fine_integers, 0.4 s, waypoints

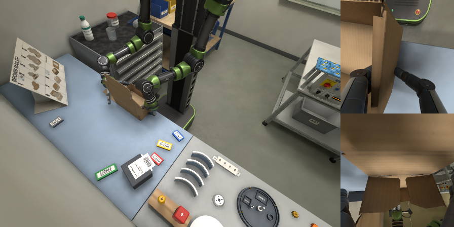R 485 -135 879, -8 76 -64, -99 -11 0, 126, tips 0 -103 127, 12 102 129, -12 102 129. L 482 113 876, 1 -23 -97, -5 97 -23, 3, tips 0 1 141, 12 -19 145, -12 -20 145. Base. Camera 895 521 1711, -49 -29 -82, -59 80 7
48525,-13465,87889,-18080,16146,8414,12610,0,-10310,12694,1151,10202,12872,-1151,10225,12855,48207,11320,87574,-773,31119,-3556,298,0,56,14127,1151,-1862,14503,-1152,-2042,14520,0,0,0

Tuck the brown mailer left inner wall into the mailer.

48522,-16271,88853,-18085,16148,8410,12610,0,-10334,12672,1151,10255,12824,-1152,10342,12801,48175,11268,86894,-779,31115,-3580,0,0,-1354,13415,1152,33,13703,-1152,-251,13730,5,-10,-4
